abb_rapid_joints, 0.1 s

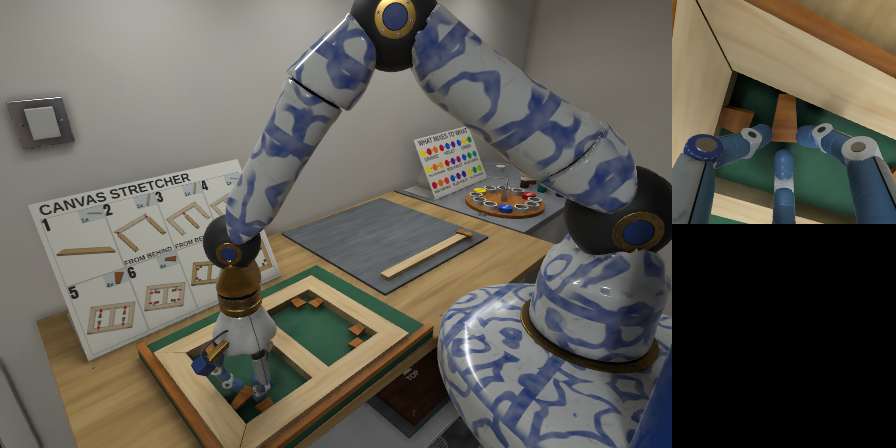R joints -36 47 10 102 -14 32 59, 400 327 833, 0 0 -100, 100 -8 0, 19, tips 0 -20 147, 16 11 147, -11 6 144. Torso joints 571. Base. Camera -52 533 1325, 69 -59 -42, -66 -75 -2
MoveAbsJ [-36.0,46.5,10.2,102.0,-13.6,32.4,59.2], vmax, fine, tool0;
g_MoveTo 19.5;
Set_thumb [0.0,-20.4,146.7];
Set_index [16.5,11.2,146.6];
Set_middle [-11.2,6.4,144.4];
Set_torso [571.3];
Set_base [0.0,0.0,0.0];

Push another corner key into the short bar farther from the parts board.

MoveAbsJ [-36.3,46.8,10.1,101.7,-13.6,32.4,59.4], vmax, fine, tool0;
g_MoveTo 4.9;
Set_thumb [0.0,-16.5,145.4];
Set_index [13.2,5.5,144.6];
Set_middle [-11.0,6.3,144.3];
Set_base [0.1,0.0,0.0];
